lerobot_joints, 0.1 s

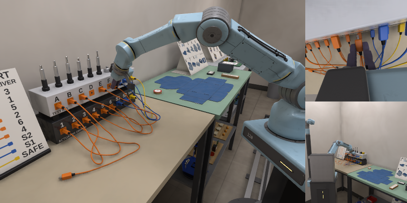R joints 9 54 -30 65 10 43 -1, 718 -330 1023, 34 -36 -87, -72 -69 0, 15. Torso joints 567. Base. Camera 733 525 1325, -20 -89 -41, -98 22 1
{"j1.pos": 9.3, "j2.pos": 54.5, "j3.pos": -30.5, "j4.pos": 65.5, "j5.pos": 9.7, "j6.pos": 43.3, "j7.pos": -0.8, "grip.pos": 20, "t1.pos": 566.5, "forward.pos": 0.0, "left.pos": 0.0, "turn_left.pos": 0.0}

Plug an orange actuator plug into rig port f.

{"j1.pos": 10.1, "j2.pos": 55.6, "j3.pos": -30.4, "j4.pos": 62.8, "j5.pos": 9.3, "j6.pos": 44.9, "j7.pos": -1.0, "grip.pos": 0, "t1.pos": 566.5, "forward.pos": -0.1, "left.pos": 0.0, "turn_left.pos": 0.0}
